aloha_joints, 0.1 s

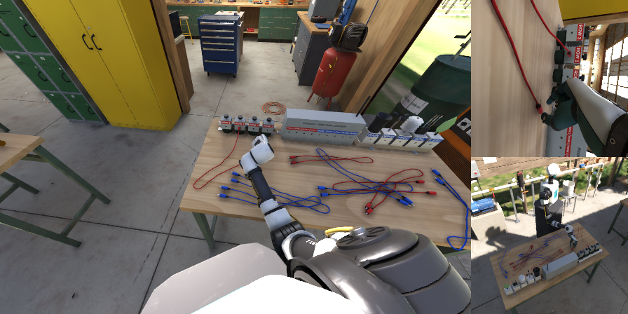R joints 15 8 87 -25 -55 -20, 547 -396 35, 14 -71 -70, 98 19 0, 10, tips 15 29 124, 15 65 125, 6 44 74, -10 40 66, -21 39 60. Torso joints 395. Base. Head -22 48. Camera 71 -33 635, 61 -25 -75, -37 -93 0
[0.264, 0.142, 1.524, -0.438, -0.956, -0.346, 0.10, 0.015, 0.029, 0.124, 0.015, 0.065, 0.125, 0.006, 0.044, 0.074, -0.010, 0.040, 0.066, -0.021, 0.039, 0.060, 0.395, 0.000, 0.000, 0.000, -0.383, 0.838]

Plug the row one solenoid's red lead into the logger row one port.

[0.280, 0.143, 1.443, -0.488, -0.925, -0.270, 0.10, 0.015, 0.029, 0.124, 0.015, 0.065, 0.125, 0.006, 0.044, 0.074, -0.010, 0.040, 0.066, -0.022, 0.039, 0.060, 0.395, 0.000, 0.000, 0.000, -0.383, 0.838]
